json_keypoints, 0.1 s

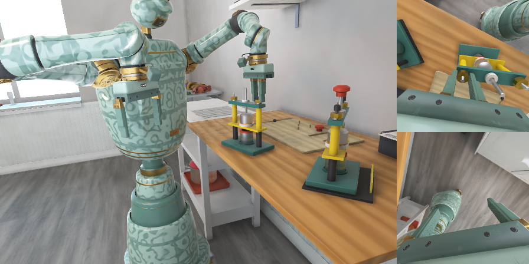R 327 -335 1080, 1 0 -100, 0 -100 0, 110. L 485 89 1085, 2 0 -100, -87 49 -1, 27. Base. Camera 811 -785 1241, -54 79 -28, 83 55 -7
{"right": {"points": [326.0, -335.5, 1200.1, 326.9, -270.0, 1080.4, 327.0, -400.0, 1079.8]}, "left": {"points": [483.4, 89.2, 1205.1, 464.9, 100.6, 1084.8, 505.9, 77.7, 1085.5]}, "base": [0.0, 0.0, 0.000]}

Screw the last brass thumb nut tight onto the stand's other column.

{"right": {"points": [325.4, -335.2, 1200.4, 326.4, -269.7, 1080.7, 326.5, -399.7, 1080.2]}, "left": {"points": [483.9, 90.0, 1204.7, 479.3, 98.2, 1084.6, 490.7, 81.7, 1084.7]}, "base": [0.0, -0.1, 0.000]}
